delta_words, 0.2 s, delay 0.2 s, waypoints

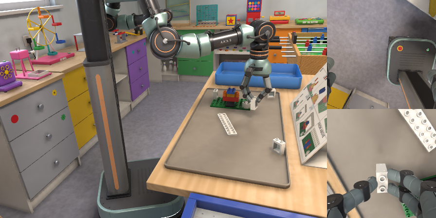R 308 376 874, 0 100 0, -80 0 60, 10, tips 0 -13 145, 12 14 146, -12 14 147. L 10 360 1475, 0 100 0, 12 0 -99, 126, tips 0 75 145, 12 -74 147, -12 -74 147. Base. Camera 1222, -3 42 91, 100 6 0

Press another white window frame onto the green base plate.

R right 22 up 4 away 109 ccw 13 close 10t500521490i500484493m500484493 L right 0 tipaway 0 B500501500
